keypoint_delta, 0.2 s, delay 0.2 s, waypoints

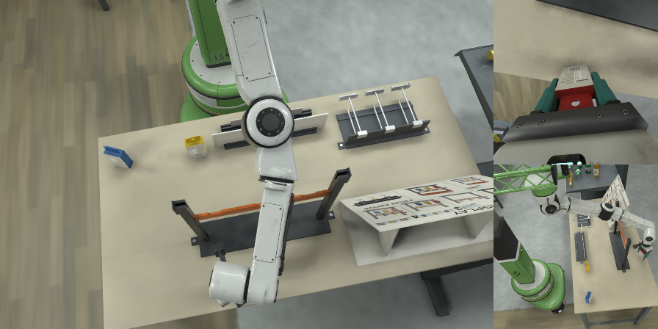R -74 1019 70, 0 100 0, 85 0 53, 58. Base. Camera 1842, -4 92 38, 100 5 0

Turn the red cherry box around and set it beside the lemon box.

R500480500508500505492500495 B500500500
